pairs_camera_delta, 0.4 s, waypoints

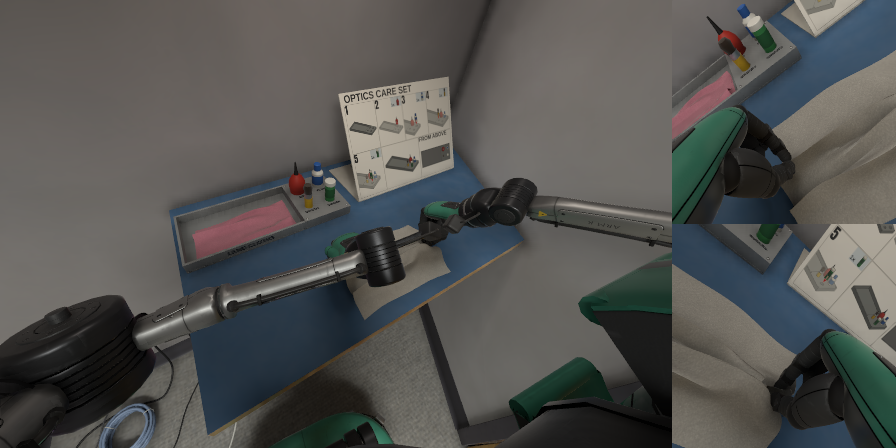R 222 39 603, -4 71 70, -46 -64 62, 0, tips 15 39 124, 16 54 125, 7 45 63, -10 43 56, -22 42 51. L 44 99 534, 8 67 74, 41 65 -64, 0, tips 16 -48 122, 16 -62 125, 7 -45 63, -10 -43 56, -22 -42 51. Base. Head -23 40. Camera 493, 4 -70 -71

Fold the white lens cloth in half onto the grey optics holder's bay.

R: position x=+0 y=+0 z=+0 rotation rx=-0.7 ry=+0.4 rz=-0.3 grip=+1 thumb thumb_x=+1 thumb_y=+13 thumb_z=-5 index index_x=+2 index_y=-13 index_z=-5 middle middle_x=+0 middle_y=+0 middle_z=+0 ring ring_x=+0 ring_y=+0 ring_z=+0 little little_x=+1 little_y=-1 little_z=+0 | L: position x=+0 y=+0 z=+0 rotation rx=-0.8 ry=+0.2 rz=+0.2 thumb thumb_x=+1 thumb_y=-8 thumb_z=-3 index index_x=+1 index_y=+10 index_z=-3 middle middle_x=+0 middle_y=+0 middle_z=+0 ring ring_x=+0 ring_y=+0 ring_z=+0 little little_x=+1 little_y=+1 little_z=+1 | base forward=+0 left=+0 turn_left=+0.1 | head pan=+0.1 tilt=-0.1
